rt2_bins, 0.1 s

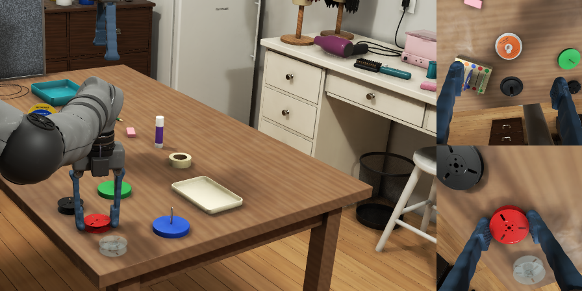R 495 -44 17, -1 -1 -100, 100 0 -1, 50. L 564 327 276, 0 0 -100, 6 -100 0, 124. Camera 333 -1256 680, 30 88 -37, 95 -29 7

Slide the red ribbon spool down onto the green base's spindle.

0 128 129 134 128 128 128 155 128 128 128 128 128 128 0
